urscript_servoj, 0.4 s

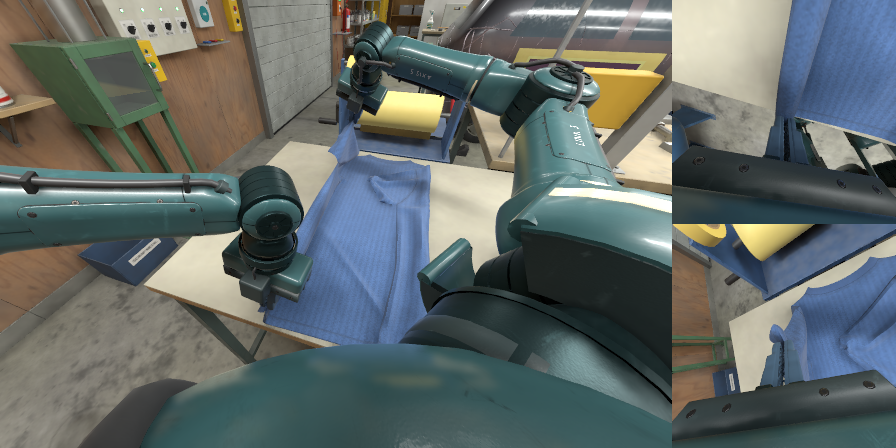R joints 110 67 -101 84 -109 73 -97, 581 -495 1016, 52 -28 -81, -80 -50 -34, 4. L joints 105 -6 -100 104 99 -87 52, 301 -69 894, 10 18 -98, -81 -55 -19, 4. Torso joints 317. Base. Head -38 45. Camera 93 -50 1248, 56 -43 -71, -61 -79 0
servoj([1.9208, 1.1616, -1.7600, 1.4703, -1.9083, 1.2792, -1.6892]) # right
rq_move(246) # right
servoj([1.8352, -0.1021, -1.7459, 1.8198, 1.7356, -1.5175, 0.9101]) # left
rq_move(247) # left
set_torso([0.317])
set_base([0.000, 0.000, 0.0000])
set_head([-0.6615, 0.7843])

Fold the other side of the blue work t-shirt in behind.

servoj([1.9224, 1.3751, -1.7443, 1.6552, -1.9823, 1.3133, -1.5065]) # right
rq_move(243) # right
servoj([1.8431, -0.1911, -1.7460, 1.8117, 1.7324, -1.5330, 0.9907]) # left
rq_move(244) # left
